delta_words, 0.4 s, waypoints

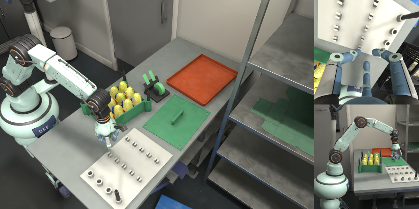R -212 959 637, 4 99 -10, -74 -3 -67, 32, tips 0 -24 147, 21 12 147, -21 12 147. Base. Camera 1152, 0 74 67, 100 -1 0

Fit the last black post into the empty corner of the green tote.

R right 35 down 8 near 159 tipnear 4 cw 4 tipright 2 close 1t500500500i500500500m500500500 B500500500
